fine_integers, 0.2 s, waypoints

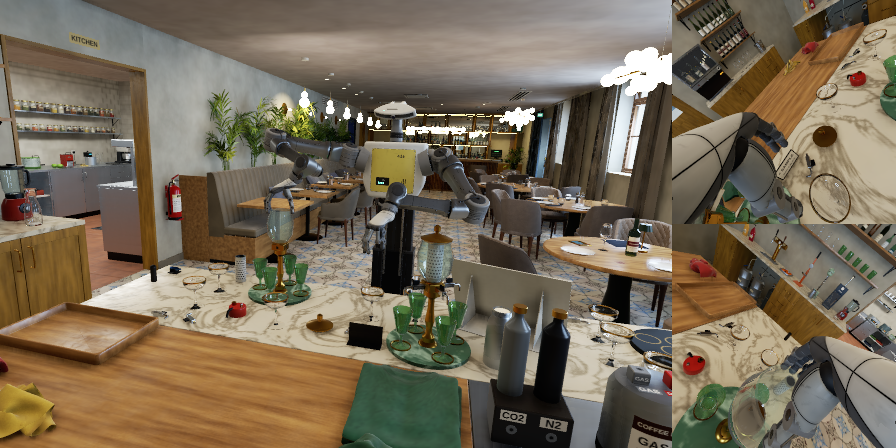R 528 -427 391, 0 0 -100, 18 -98 0, 90, tips 10 -4 134, 25 100 136, 7 104 136, -11 100 131. L 638 23 298, 0 0 -100, -91 42 0, 77, tips 11 -4 134, 26 -97 136, 7 -98 135, -11 -44 71. Base. Camera 2116 299 702, -94 -28 -21, -29 96 3
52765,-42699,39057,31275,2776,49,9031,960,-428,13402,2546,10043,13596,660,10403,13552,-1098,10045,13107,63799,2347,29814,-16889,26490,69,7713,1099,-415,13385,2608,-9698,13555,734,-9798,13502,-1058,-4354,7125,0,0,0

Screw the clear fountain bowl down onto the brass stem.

52701,-42721,39039,31287,2777,35,8692,959,-433,13398,2546,10104,13643,659,10409,13552,-1099,10100,13075,63760,2328,29833,-16887,26489,76,7776,1116,-422,13389,2604,-9694,13553,731,-9815,13503,-1061,-4318,7057,4,4,5
